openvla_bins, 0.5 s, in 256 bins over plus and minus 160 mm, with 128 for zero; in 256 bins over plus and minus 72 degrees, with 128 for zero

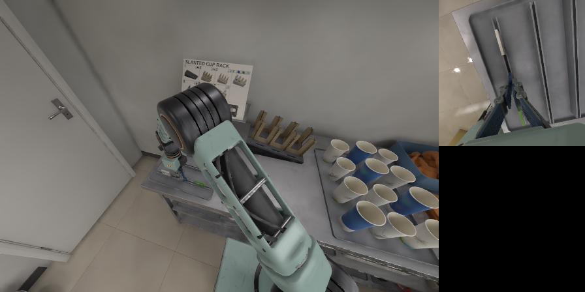R -197 154 756, 0 68 73, 32 -69 65, 5. Base. Head 17 47. Camera 1569, 0 -68 -73

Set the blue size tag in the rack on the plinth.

158 99 109 128 127 129 0 128 128 128 128 128
